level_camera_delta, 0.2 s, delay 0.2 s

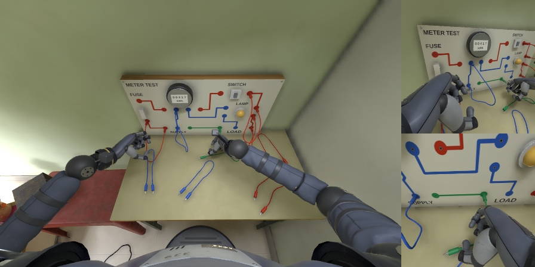R 49 635 409, -57 82 5, 30 15 94, 17, tips 17 25 106, 17 69 108, 6 43 75, -10 40 66, -21 39 59. L -202 503 325, 67 72 19, 0 26 -97, 17, tips 17 -24 107, 17 -69 108, 6 -43 74, -10 -40 66, -21 -39 60. Base. Head 0 52. Camera 694, 0 78 62, 100 0 0

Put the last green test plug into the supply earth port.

R485502489508467499501t500500500i500500500m500500499r500500500l501500500 L500500500500500500501t500500500i500500500m500500500r500500500l501500499 B500500500 E500500
